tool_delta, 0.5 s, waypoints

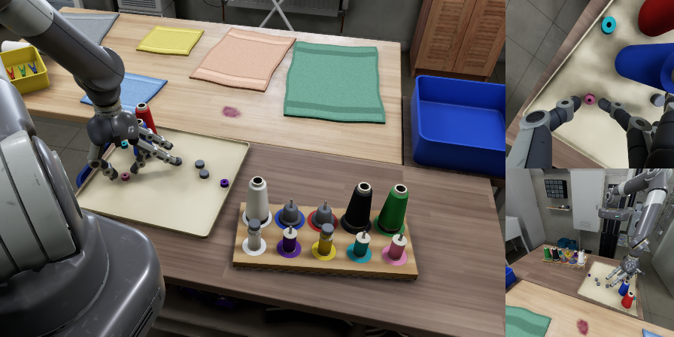R -320 763 821, -1 100 0, 92 1 39, 30, tips 0 -28 176, 30 125 157, 0 25 178, -30 123 159. Base. Camera 1620, 0 68 73, 100 0 0

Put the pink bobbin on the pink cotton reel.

R500500511500500500472t500511500i500500500m500491500r500502498 B500500500
